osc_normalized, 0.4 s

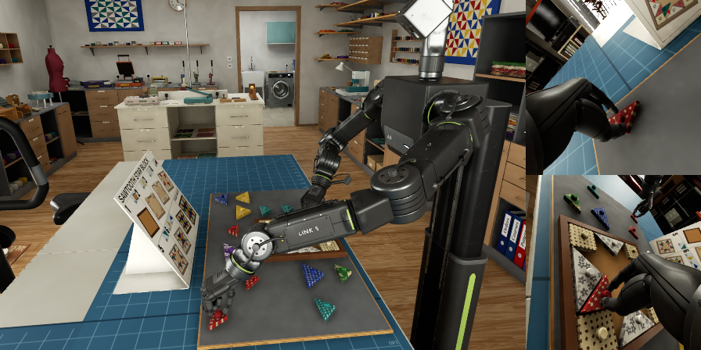R 363 -38 47, 4 2 -100, 67 75 4, 4, tips 13 26 105, 14 48 106, 5 38 54, -9 35 49, -18 34 44. L 673 340 34, 0 0 -100, -100 0 0, 9, tips 13 -24 104, 13 -55 105, 5 -36 62, -8 -34 55, -18 -33 49. Base. Camera 636 1031 597, -9 -94 -33, -99 10 -2

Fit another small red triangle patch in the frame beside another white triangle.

[-0.021, -0.008, -0.038, 0.000, 0.000, 0.000, 1.00, 0.000, 0.000, 0.000, 0.000, 0.000, 0.000, 0.000, 0.000, 0.000, 0.000, 0.000, 0.000, 0.000, 0.000, 0.000, -0.001, -0.007, -0.006, 0.000, 0.000, 0.000, 0.94, 0.001, -0.028, 0.000, 0.000, -0.005, 0.001, 0.000, 0.000, 0.000, 0.000, 0.000, 0.000, 0.000, 0.000, 0.000, 0.000, 0.000, 0.000]
